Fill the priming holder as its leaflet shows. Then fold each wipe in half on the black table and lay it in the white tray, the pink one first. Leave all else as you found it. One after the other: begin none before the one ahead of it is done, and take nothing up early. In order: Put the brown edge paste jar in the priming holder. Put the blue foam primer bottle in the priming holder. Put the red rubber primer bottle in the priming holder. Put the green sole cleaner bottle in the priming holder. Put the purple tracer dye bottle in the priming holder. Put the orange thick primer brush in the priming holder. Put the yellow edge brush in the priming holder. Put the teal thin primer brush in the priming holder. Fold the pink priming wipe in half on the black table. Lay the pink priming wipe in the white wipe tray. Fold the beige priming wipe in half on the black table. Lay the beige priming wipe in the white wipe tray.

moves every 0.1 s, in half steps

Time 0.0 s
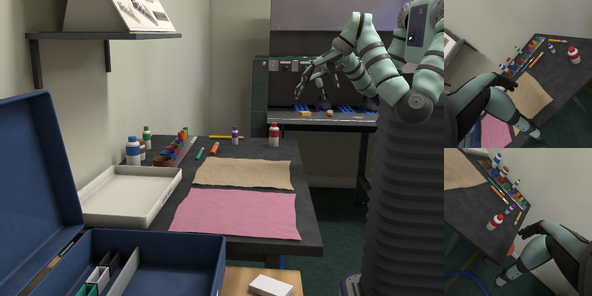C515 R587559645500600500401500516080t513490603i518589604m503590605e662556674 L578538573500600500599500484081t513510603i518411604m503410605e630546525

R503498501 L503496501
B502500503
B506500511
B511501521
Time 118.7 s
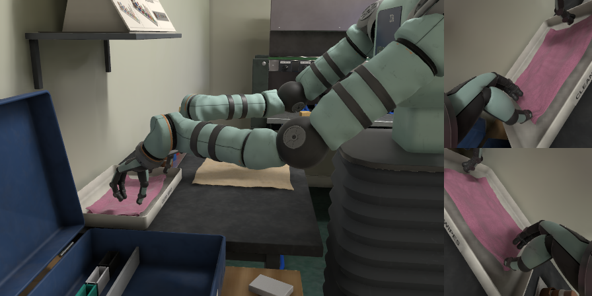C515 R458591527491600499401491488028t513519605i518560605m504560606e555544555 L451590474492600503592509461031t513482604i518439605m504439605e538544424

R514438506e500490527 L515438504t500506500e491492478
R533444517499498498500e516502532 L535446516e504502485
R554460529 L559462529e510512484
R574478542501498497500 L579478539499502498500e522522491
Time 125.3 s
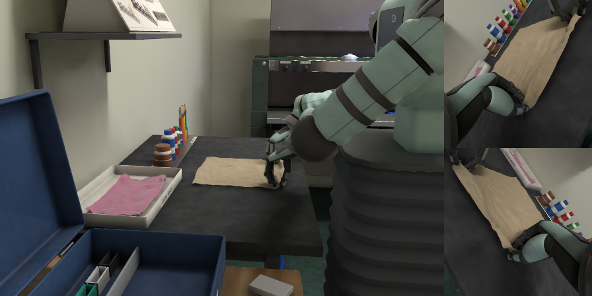C515 R549599577500600500402500482005t513531605i517549605m503548605e641536592 L542599525500600500590500457005t513470605i517451605m503453606e546547442

Rt502519492i500489496m501491497 Lt501485494i500510497m500506497
Rt501520492i500489496m501491497 Lt502480492i499513495m500507497
hold
hold
hold
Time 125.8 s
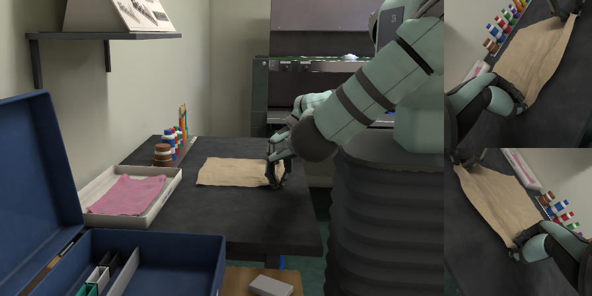C515 R549600577500600500402500482000t514536604i519547605m504545605e641537592 L542600525501600500590499457000t512467604i517455604m503456604e546547442

R494486501 L492486497e482482504
R486472503 L483470497e467468505
R469460504i498488495m500494497 L468462498m501505498e470468502
R459456507 L460458500e475472499
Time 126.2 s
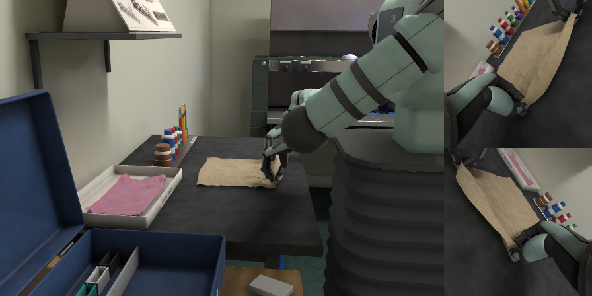C515 R545595578500600500402500482000t514536604i519548605m504544605e638535595 L538595525500600500590500457000t512466604i517455604m503457604e541542442

R465460506 L464460500
R475468503 L475470499
R487480502 L486482498
hold
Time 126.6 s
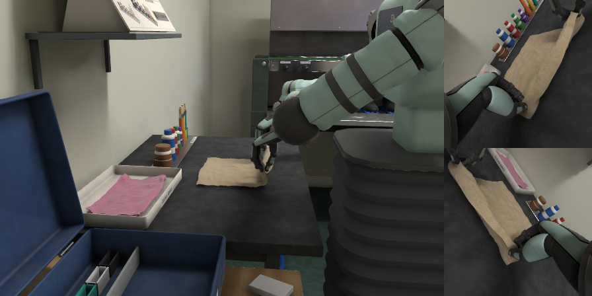C515 R539589579500600500402500482000t514536604i518548605m504544605e632533598 L532589526501600500590499457000t512466604i517455604m504457605e538538442

hold
L503498496
R500496500 L500496496
R487486502 L489486496
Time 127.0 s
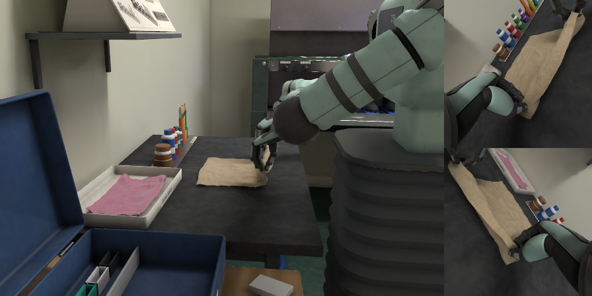C515 R539588579500600500402500482000t514536604i518548605m504544605e632533598 L532588526500600500590500457000t512466604i517455604m504457605e538538442

R472474502 L474476497
R454464507500498500500 L456466497498498501500
R437462508e440498514 L439462499
R427478509503498501500e429510506 L428480502
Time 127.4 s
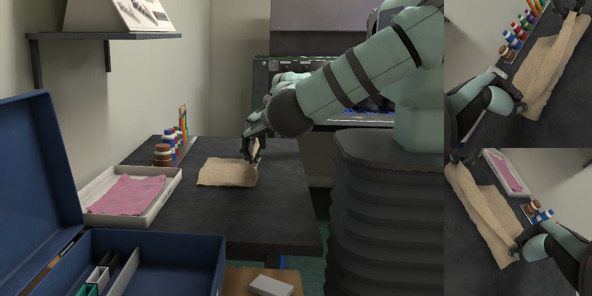C515 R531583580500600499402500481000t514536604i518548605m504544605e622532601 L525583526500600499591499458000t512466604i517454604m504457605e534534442

R420498510e425518497 L423500502
R424516508e427526487 L428518502
R433530508500500500500e434530479 L434532501
R447534506 L446536500501500502500
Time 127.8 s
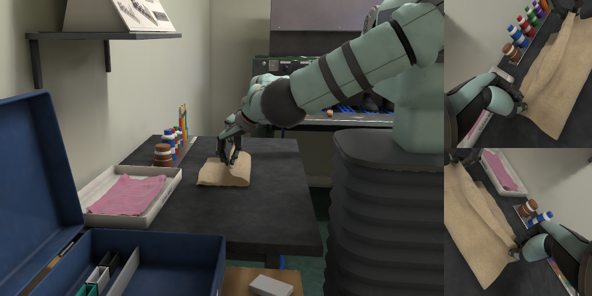C515 R512586582500600499402500480000t514536604i518548605m504544605e606538598 L506586528501600499591499458000t513466604i517454604m504457605e532530444

R460532504 L461532497
R467530505 L470532497
R471530505 L472532498e503490521
R475526503 L474528497e500480522
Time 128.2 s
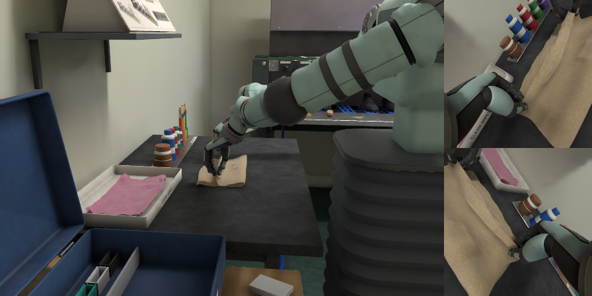C515 R503593582500600499402500480000t514536604i518548605m504544605e598542594 L499593529500600499591499458000t513466604i517454604m504457605e533529448

R479522503 L478522495e502484521
R488512503 L487512495e502492513
Le501498506
hold
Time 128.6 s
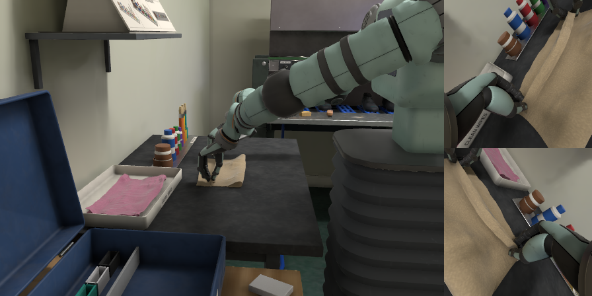C515 R500597583500600499402500480000t514536604i518548605m504544605e595543592 L495597529500600499591500458000t513466604i517454604m504457605e534527451

hold
R501496502t501516493 L500498496
R498496501501500502500t500508496i499494497m499500499 L498498496t501491496i500505498m500499499
R500498500501500506500t499493500i500505500m499510501 L500498496503500505500t501506500i501493501m500489501
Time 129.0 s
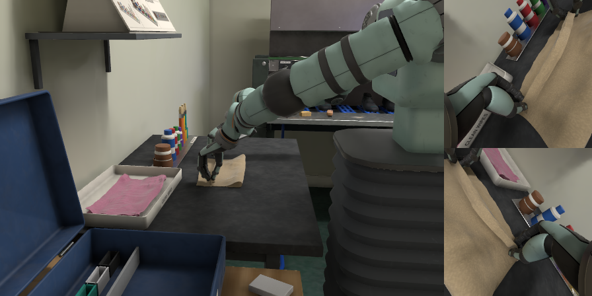C515 R500597583499600499402499480000t514536604i518548605m504544605e595543592 L495597529500600500591500458000t513466604i517454605m504456605e534527451

R506496499499500512500t499482501i500513501m499516501 L505498496505500511500t500516501i501485501m500486501
R513494498495500518500t499480501i500514500m500515500 L512496497507500519500t499518501i501485500m500487500
R518494496494500525500i500510500m500509500 L518494496510500524500t499512501i500490500m500490500
R520494495494500529500t499494500i500504500 L522496494512500525500t500505500
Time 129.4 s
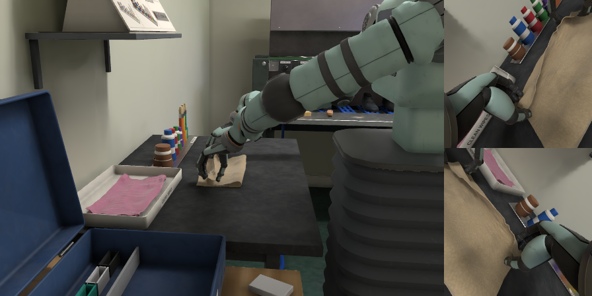C515 R501596583486599497403486480029t513518605i518561605m503560605e602545591 L496596529487599505590514458029t512482604i518439605m503441605e533529447

R520494495494500529500 L521496497513500527500
R515496495494500529500 L514496497513500527500
R507498496495500527500i500499500 L508498498512500525500
R497498499497500521500 L497498499510500520500e508510503
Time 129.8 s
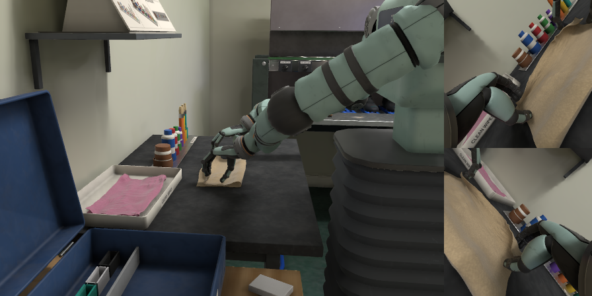C515 R503596582465593493408464481032t512517605i518562605m503561605e611548590 L498596529468594514585535461032t513483604i517438605m503438605e536535444

R487498500496500515500 L487498500506500513500
R474496502497500508500 L474496502504500507500
R468496502 L468496502
R467494501500500504500 L470496502502500504500
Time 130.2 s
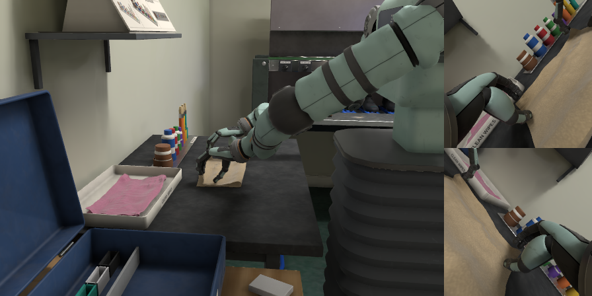C515 R498596583459591491411458482032t512517605i518562605m503561605e607548590 L493596530462591517582542462032t513483604i517438605m503438605e536534446

R471492501500500509500 L473494500504500507500
R474490502497500513500 L473490500506500513500
R471488501496500515500 L470488499508500516500
R471486501497500517500 L470486499508500516500
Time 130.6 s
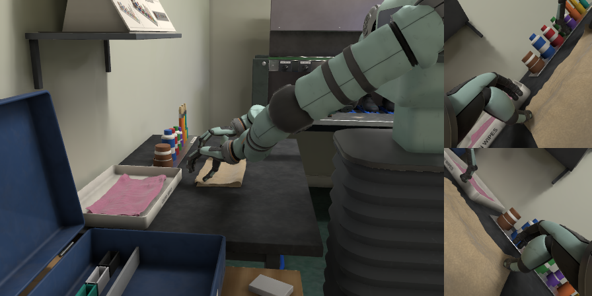C515 R491594584451586489415450483032t512517605i518562605m503561605e601550587 L486594531454586521578550464032t513483604i517438605m503438605e537534448

R472482502497500517500 L471484501507500514500
R477478503499500512500 L476478501504500509500
R482472500 L482472500
R495470498504500494500 L495472498498498496500
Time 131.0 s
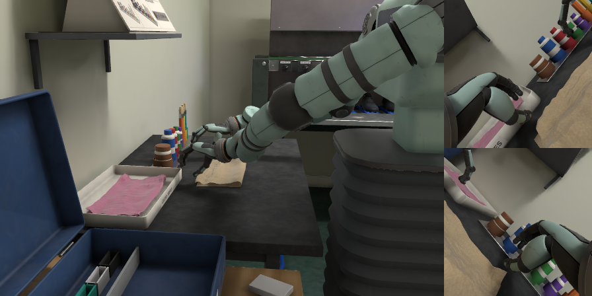C515 R485590584444582488420442483032t512517605i518562605m503561605e598552583 L480590531448582523575557465032t513483604i517438605m503438605e536533449

R510472497504500485500 L512474497494498487500
R528474493503500479500 L527474496490500480500
R544478490505500473500 L542478495490500476500
R561488488506500471500 L558490492489500472500e487488486
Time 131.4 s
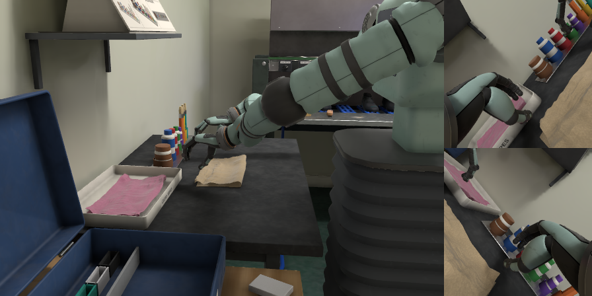C515 R490586584457590491412456481032t512517605i518562605m503561605e600541595 L485586531460590518582544463032t513483604i517438605m503438605e533530445

R572500487507500468500 L573500491485502469500
R576506487507500465500 L578506491484500468500
R576508487507500465500 L578508491486500467500
R573506489506500466500 L574508493488500470500e504506505
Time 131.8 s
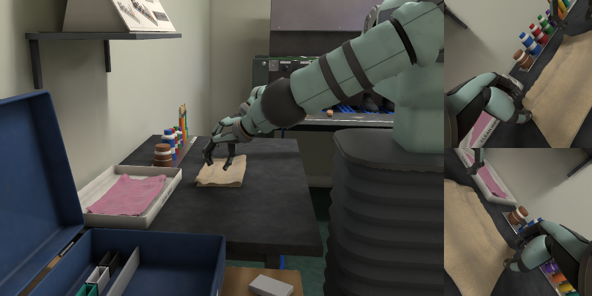C515 R507588582481598497404480480032t512517605i518562605m503561605e609537599 L502588529483598508589519459032t513483604i517438605m503438605e532531443

R568506489505500469500 L567508492487500473500
R553506490504500476500 L552506492489500478500
R534502492501500484500 L535502494493500486500
R520500495500500491500 L517500498496500493500
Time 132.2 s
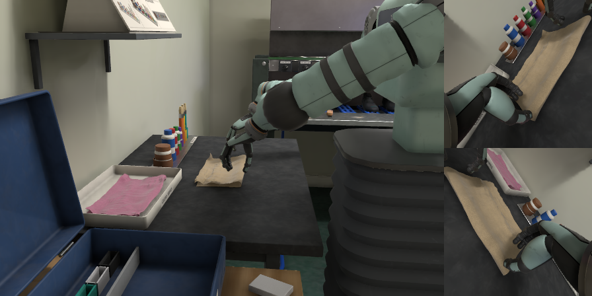C515 R519589580498600500402498480032t512517605i518562605m503561605e612532602 L514589527499600500591501458032t513483604i517438605m503438605e533532443

L506498499
hold
hold
R501516502500494500500t500503500i500497500m500497500 L498516501500494500500t500497500i500502500m500503500
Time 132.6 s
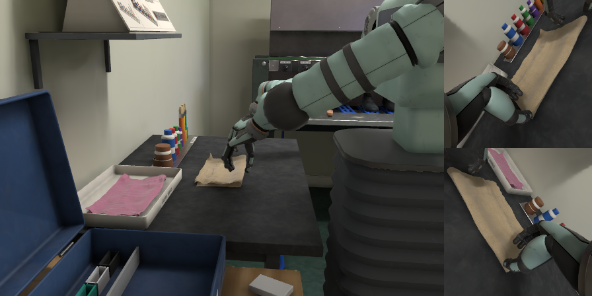C515 R520590580500600500402500479032t512517605i518561605m503561605e612531602 L515590528500600500591500459032t513483604i517438605m503438605e533532444

R501534506500490500500t501505499m500498499 L497534504500490500500m500501500e511500522
R502534508500492500500t500502500m500498500 L499534503500492500500t501491498i500506499m500503499e506494522
R502526504t500505499i500496499m500498499 L500526500t500499500i500501500m500501500e505496515
R502520499501498502500t501510498i500493498m500496499 L502520499500498500500t500494499i500504500m500503500e507500510
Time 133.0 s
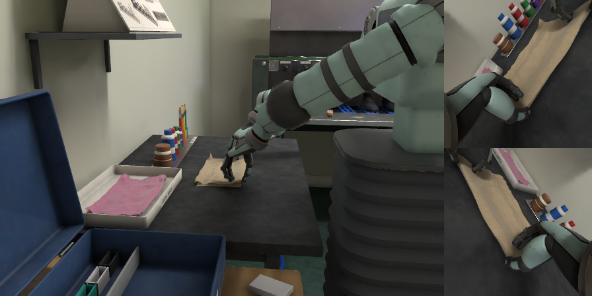C515 R520598582500600500403500474023t513522604i518557605m503558605e611534601 L514598529500600499593499463024t513477604i517442605m504441605e535532448

R503516496t500499500i500501500m500500501 L501516497t499503501i500499501m500501501
R503508496i500503501m500501501 L501508497
hold
Rt500498501i500503501m500502501 Lt500502500
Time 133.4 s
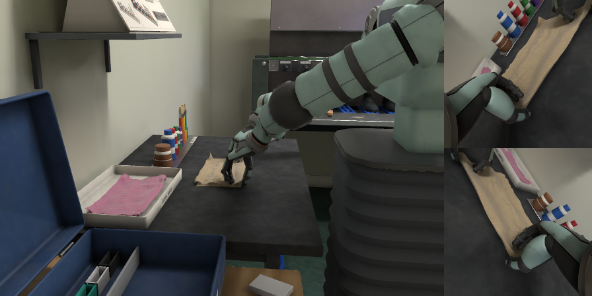C515 R520599582499600500404499474024t513520604i518557605m503557605e611535600 L514599529500600499593500464025t512480604i517443605m504442605e536532449

hold
R499500498t500502500i500498500m500498500 Lt500497500i500503500m500503500
Rt500506500i500496500m500496500 L499500498t500495500i500505500m500505500
R496500497i500496500m500496500 L497500499i500506500
R496500497t500505500i500496500m500496500 Lt500496500i500506500m500505500
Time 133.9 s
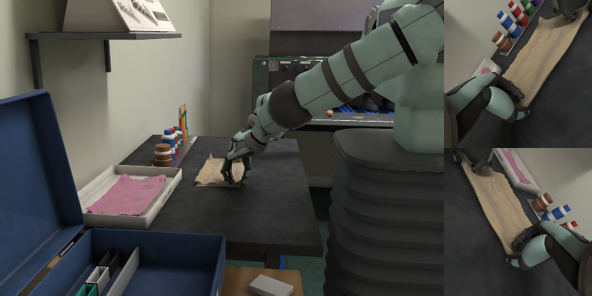C515 R519599581499600500404499474015t513525605i518553605m503553605e611535600 L513599529500600499593500464017t512476604i517447606m504445605e536532449

R499500498t500505500i500496500m500496501 L499500498t500496500i500506500m500505500
R499500498t500505500i500496500m500496501 L499502498t500496500i500507499m500505500
R499500498t500505500i500496500m500496500 L499502498t500496500i500508499m500505500
R499500498t500506500i500495500m500495500 L499502498t500495500i500503499m500506500
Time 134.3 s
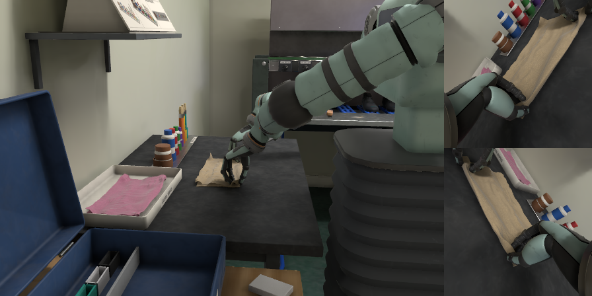C515 R518599581499600500404499474008t513528605i518548605m503550605e610535600 L513599529500600499593500464010t513473605i518452606m504450606e536532449

R496500497t499507499i500495500m500495500 L497502499t500494500m500506500
Rt499508499i500495500m500495500 L497502499t500493499m500501499
R499500498t499502499i500494500m500495500 L499502498t500496499i500501500m500501499
Ri500494499m500499500 Lt501489496i500506498m500504498
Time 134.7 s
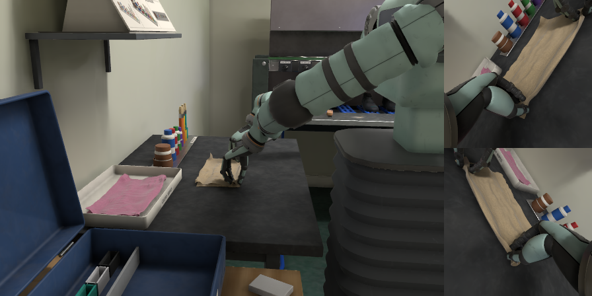C515 R518599581499600500404499474003t514529606i518544606m503546606e609536600 L512599529500600499593500464008t513472605i518453605m504451605e536532450

R500502500i500493498 L499500498t501482493i499510496m500506498
Rt499508498i499496499m501498499 Lt502478491i499513494m500508497
Rt500516495i499493497m501495498 Li499512495
Rt501523492i498489495m500493498 Lt501483493
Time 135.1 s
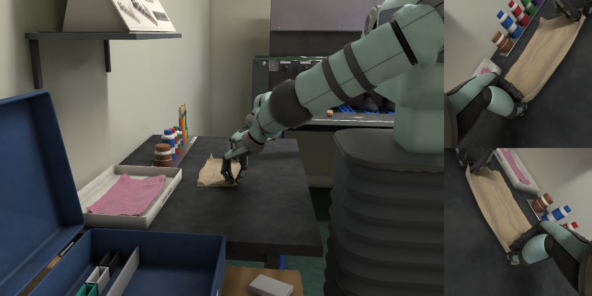C515 R517599581499600500404499474001t514530605i518543606m504544605e609536600 L512599530500600499593500464000t513467604i517454605m503454604e536532450

Rt501523491i498487494m500494497
Lm501505498
hold
hold
hold
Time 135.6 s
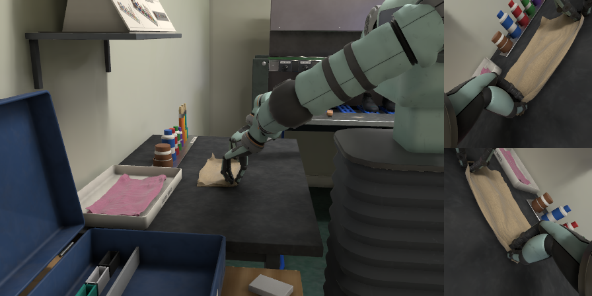C515 R518599581499600500403499474000t515532605i520543606m504541604e609536600 L512599530500600499593500464000t513466604i517454605m504454605e536532450

R497486499 L496488497
R493472499 L492474497
R484460499 L484462499e480470501
R478456500 L478454500e476454505
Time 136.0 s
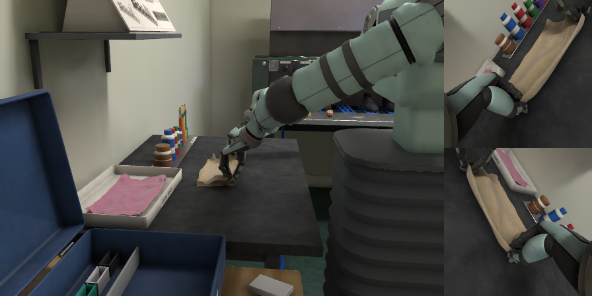C515 R515595581499600500403499474000t514533605i520543606m503541604e608534601 L510595530500600499593500464000t513466604i516454605m504455604e534529449

R479460502 L478460500e482464504
R482468500 L482470500
R491482500 L493482499
R499492498 L499492498
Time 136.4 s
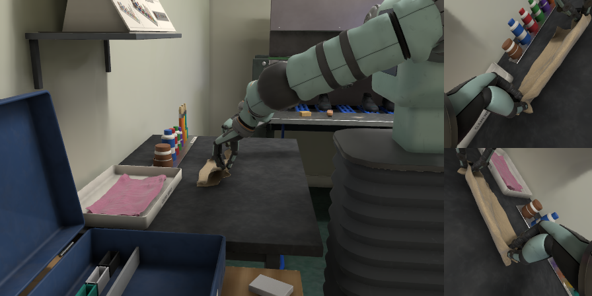C515 R511589582500600500403500474000t514533605i520543606m503541604e604531602 L506589530500600499593499464000t513466604i516454605m504455604e531523450

hold
hold
hold
hold
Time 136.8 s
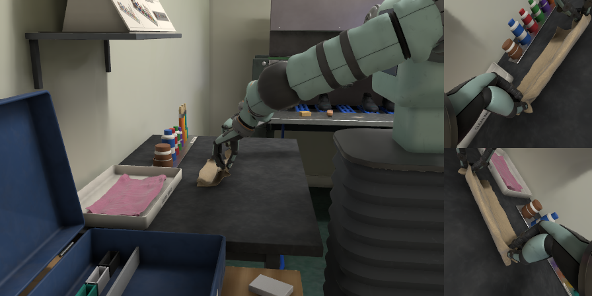C515 R511589582499600500403499474000t514533605i520543606m503541604e604531602 L506589530500600499593499464000t513466604i516454605m504455604e531523450

hold
hold
hold
R493476499498502505500 L493476499503500505500
R483454502497504513500 L484454499506500513500
